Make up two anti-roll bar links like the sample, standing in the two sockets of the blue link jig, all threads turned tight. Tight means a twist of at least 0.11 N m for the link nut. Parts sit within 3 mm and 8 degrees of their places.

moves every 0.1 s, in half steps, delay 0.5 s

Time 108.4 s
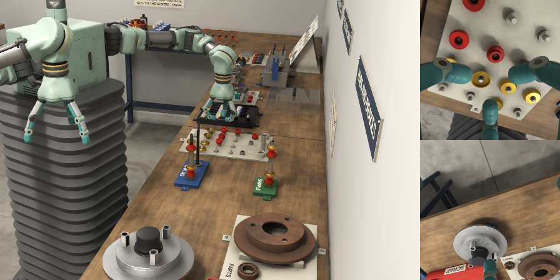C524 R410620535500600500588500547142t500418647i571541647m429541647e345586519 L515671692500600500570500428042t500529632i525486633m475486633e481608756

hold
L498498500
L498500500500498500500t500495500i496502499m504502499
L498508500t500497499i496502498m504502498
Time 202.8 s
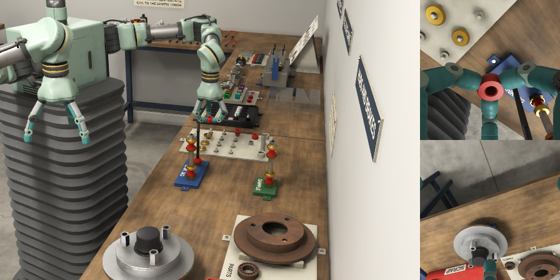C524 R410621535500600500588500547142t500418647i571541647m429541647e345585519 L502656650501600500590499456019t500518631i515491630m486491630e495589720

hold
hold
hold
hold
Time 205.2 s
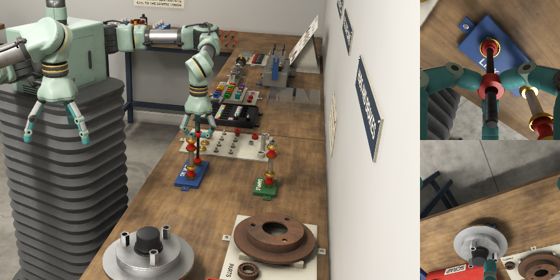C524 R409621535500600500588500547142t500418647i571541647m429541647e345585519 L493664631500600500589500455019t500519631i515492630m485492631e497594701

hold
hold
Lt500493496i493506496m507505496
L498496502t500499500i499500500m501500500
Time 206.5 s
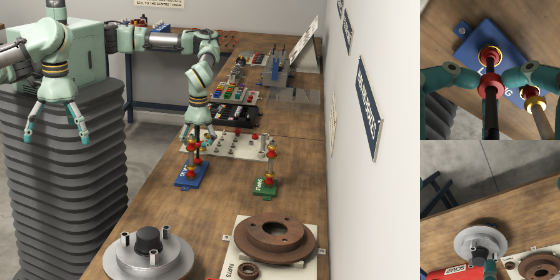C524 R409621535500600500588500547142t500418647i571541647m429541647e345585519 L493671631500600500589500455025t500522631i517490631m483490631e497599700

hold
hold
L498496502
L498492502
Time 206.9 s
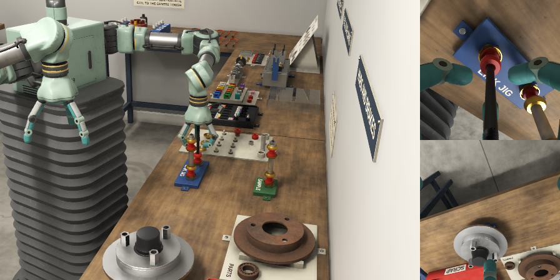C524 R409621535500600500588500547142t500418647i571541647m429541647e345585519 L493671631500600500589500455041t500529632i524486632m475486632e497599701

L498488502
L500466502500494500500
L500436502500488500500
L500398506500480500500
L499372514500474502500
L502386542500468500500
L506434580500464500500
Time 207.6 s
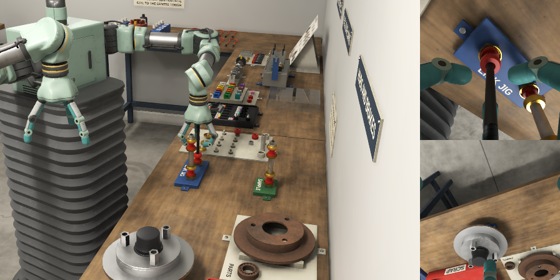C524 R409621535500600500588500547142t500418647i571541647m429541647e345585519 L493670631500600500589500455041t500529632i525486632m475486633e497599701

L508502611500462500500
L512560617500466502500
L510596607500470502500
L509614597500472500500
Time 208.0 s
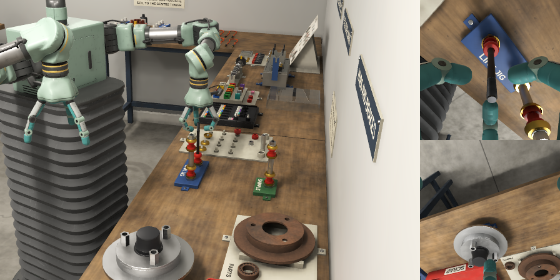C524 R409621535500600500588500547142t500418647i571541647m429541647e345585519 L493656632500600500593500464041t500528632i525486632m475486633e497590702

L506618582500472500500
L504614568500476500500
L502600546500484500500
L500578528
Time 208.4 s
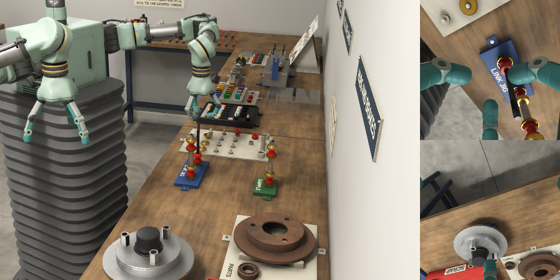C524 R409621535500600500588500547142t500418647i571541647m429541647e345585519 L495652647500600500599500486041t500528632i525486632m475486633e496589718

L499552512
hold
hold
hold
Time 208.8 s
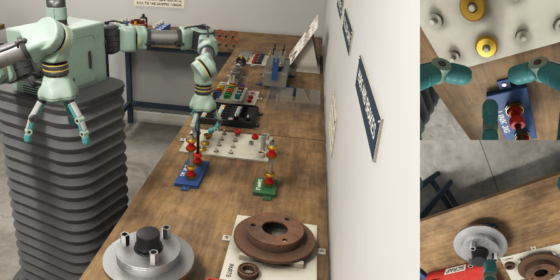C524 R410621535500600500588500547142t500418647i571541647m429541647e345585519 L497675663500600500600500503041t500528632i525486632m475486633e493601732

hold
hold
L498516502
L498534502
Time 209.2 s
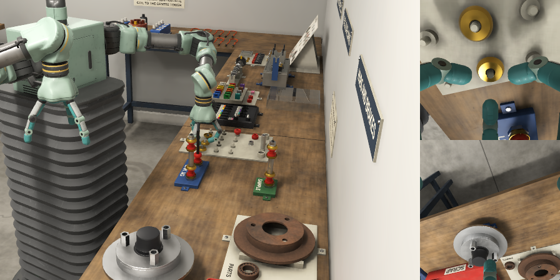C524 R410621535500600500588500547142t500418647i571541647m429541647e345585519 L497684666500600500600500506041t500528632i525486632m475486633e492608734

L496548502
L496546502
L498530502
hold
Li500500501
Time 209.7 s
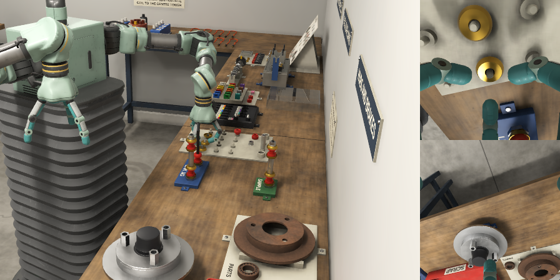C524 R409620535500600500588500547142t500418647i571541647m429541647e345585519 L497685665500600500600500505041t500528632i525486632m475486633e492608734

L500504502t500501501
hold
Lt500496501i497502501m503501501
Lt500495501m504502501
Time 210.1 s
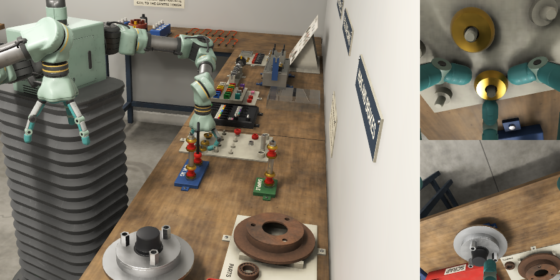C524 R409620535500600500588500547142t500418647i571541647m429541647e345585519 L497692665500600500600500506041t500528632i525486632m475486632e492612733

Lt500495500i496502500
Lt500497500i496502500m504502500
Lt500497500i496502500m504503500
Lt500502500i500500501m500501500
Lt500497498i494504497m506504497
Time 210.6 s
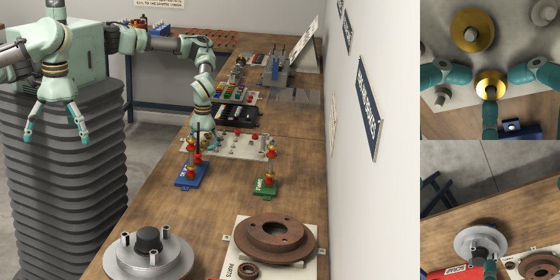C524 R409621535500600500588500547142t500418647i571541647m429541647e345585519 L497692665500600500600500506038t500527633i523486632m476486632e492613733

Lt500492495i488507492m513507492
Lt500488493i484509489m517509489
hold
Li485508491m515509491
Lt500490495
hold
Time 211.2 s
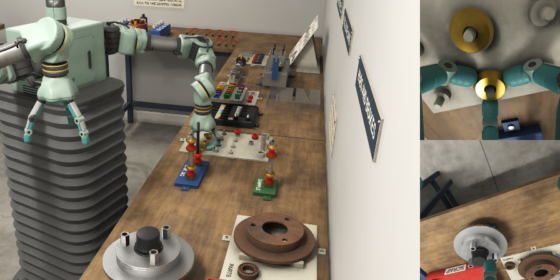C524 R409621535500600500588500547142t500418647i571541647m429541647e345585519 L497692665500600500600500506031t500524632i520489632m480489632e492613733

hold
L498488502
L498472502
L496450498500508500500t500491496i487507493m513507492
L497430490500516500500t500494497i491505495m510506494
L496406468500528500500e516442467
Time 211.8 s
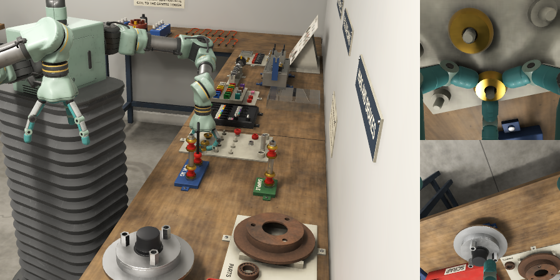C524 R409620535500600500588500547142t500418647i571541647m429541647e345585519 L497692665500600500600500506028t500522631i519489630m481489631e491613733

L493388444500534500500
L492378421500540500500
L491380411502542500500
L491380407502544500500
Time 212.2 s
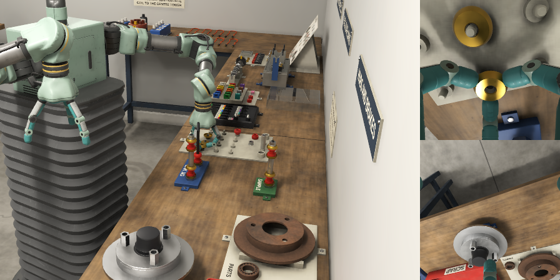C524 R410621535500600500588500547142t500418647i571541647m429541647e345585519 L497689665500600500600500505028t500522631i519489631m481489631e492611733

L491382407500546500500
L491388413500542500500
L490398423498538500500
L491420439500530500500
